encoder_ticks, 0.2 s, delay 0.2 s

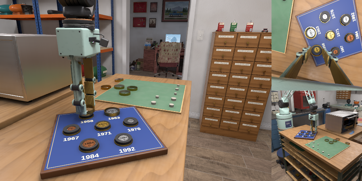R joints -6 45 111 -1 23 89, 752 73 926, 1 0 -100, -99 -14 -1, 56. Torso joints 219. Base. Camera 291 -255 1155, 90 29 -31, 32 -95 2
1980,2559,3313,2039,2314,3058,56,219,0,0,2048

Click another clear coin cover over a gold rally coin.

1981,2562,3310,2044,2320,3052,46,219,0,0,2048
